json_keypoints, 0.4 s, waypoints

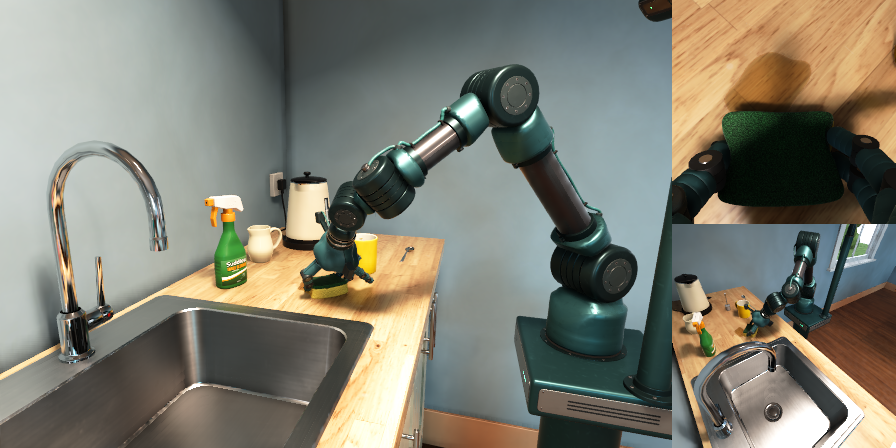R 598 143 941, 36 -46 -81, -71 -70 8, 69, tips 0 -47 144, 35 101 131, 12 40 147, -12 41 147, -35 100 132. Camera 297 1032 1289, 29 -93 -22, -95 -30 0
{"arm": {"points": [555.7, 197.8, 1038.6, 630.0, 173.9, 937.2, 566.9, 111.6, 944.7], "thumb": [0.0, -46.7, 144.5], "index": [34.5, 100.7, 130.8], "middle": [11.5, 39.7, 146.7], "ring": [-11.5, 41.2, 146.7], "little": [-34.5, 99.6, 131.9]}}

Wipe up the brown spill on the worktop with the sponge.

{"arm": {"points": [583.5, 170.0, 1032.6, 652.6, 141.2, 931.7, 599.8, 88.9, 938.0], "thumb": [0.0, -42.6, 144.5], "index": [34.5, 101.0, 130.3], "middle": [11.5, 36.6, 146.5], "ring": [-11.5, 36.7, 146.5], "little": [-34.5, 101.5, 130.6]}}
